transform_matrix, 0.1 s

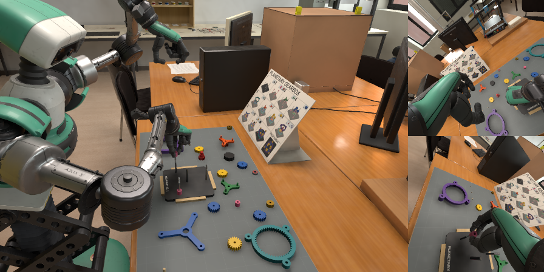R 454 60 841, 0 0 -100, 50 87 0, 7, tips 15 34 124, 24 56 125, 6 56 125, -10 42 56, -22 41 51. L 456 130 1129, 0 0 -100, -100 0 0, 19, tips 17 -23 106, 17 -70 108, 6 -44 74, -10 -40 66, -22 -38 60. Base. Camera 401 -784 1377, 16 86 -49, 98 -17 2
right matrix: -0.868 0.497 0.001 0.454 0.497 0.868 0.000 0.060 0.000 0.001 -1.000 0.841; gripper: 0.007; thumb: 0.015 0.034 0.124; index: 0.024 0.056 0.125; middle: 0.006 0.056 0.125; ring: -0.010 0.042 0.056; little: -0.022 0.041 0.051
left matrix: -0.001 -1.000 -0.004 0.456 -1.000 0.001 -0.001 0.130 0.001 0.004 -1.000 1.129; gripper: 0.019; thumb: 0.017 -0.023 0.106; index: 0.017 -0.070 0.108; middle: 0.006 -0.044 0.074; ring: -0.010 -0.040 0.066; little: -0.022 -0.038 0.060
base: 0.000 0.000 0.000

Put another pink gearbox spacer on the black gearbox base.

right matrix: -0.868 0.497 -0.005 0.454 0.497 0.868 0.025 0.059 0.016 0.019 -1.000 0.839; gripper: 0.000; thumb: 0.017 0.043 0.121; index: 0.023 0.050 0.123; middle: 0.006 0.052 0.123; ring: -0.011 0.043 0.056; little: -0.021 0.041 0.052
left matrix: 0.000 -1.000 -0.004 0.456 -1.000 0.000 -0.001 0.130 0.001 0.004 -1.000 1.129; index: 0.017 -0.071 0.107; little: -0.021 -0.038 0.060
